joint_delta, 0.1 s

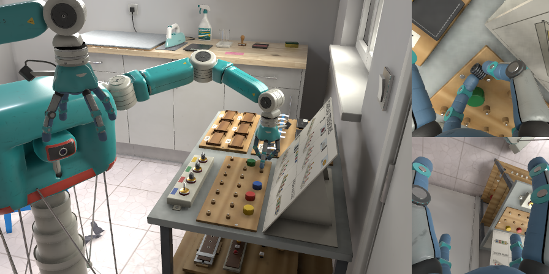R joints 142 42 -101 71 139 -99 -35, 438 -87 1156, 0 0 -100, 0 100 0, 126, tips 0 -73 123, 72 0 123, 0 72 123, -72 0 123. L joints 86 90 -97 76 -70 74 24, 461 589 832, 0 -1 -100, 90 43 -1, 11, tips 0 12 123, 94 0 110, 0 -12 123, -93 0 112. Torso joints 320. Base. Camera 1072 -431 1450, -60 68 -42, 75 67 2

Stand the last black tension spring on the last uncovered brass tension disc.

L519507510498500531495489t500496499i495500504m500504498r501500501
